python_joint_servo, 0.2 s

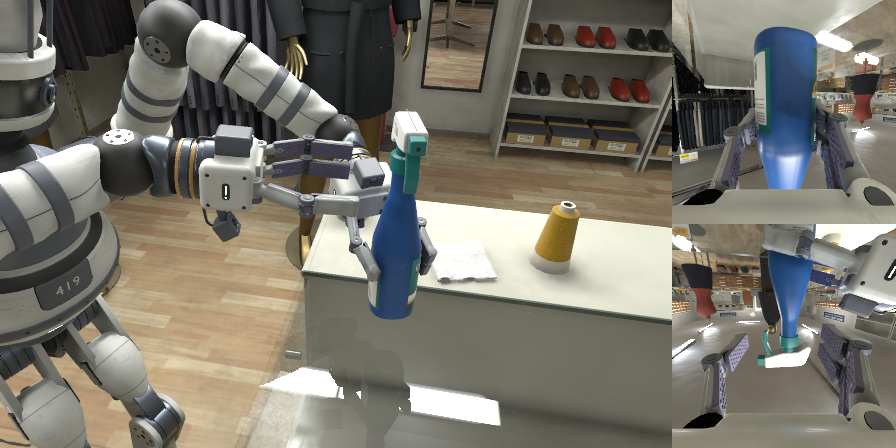R joints 139 16 89 99 -142 -50 82, 534 121 254, 82 56 -10, -57 82 0, 89. L joints 169 -7 -22 101 109 -61 -122, 590 162 141, 75 -59 -31, 62 79 0, 59. Torso joints 390. Camera 766 -275 507, -43 71 -56, 85 53 2
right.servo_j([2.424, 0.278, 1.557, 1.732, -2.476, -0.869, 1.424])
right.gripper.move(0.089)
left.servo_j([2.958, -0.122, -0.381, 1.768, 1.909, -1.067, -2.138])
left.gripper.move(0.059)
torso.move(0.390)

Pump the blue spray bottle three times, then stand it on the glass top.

right.servo_j([2.418, 0.233, 1.549, 1.668, -2.481, -0.867, 1.422])
left.servo_j([2.958, -0.120, -0.382, 1.768, 1.907, -1.069, -2.138])
left.gripper.move(0.048)
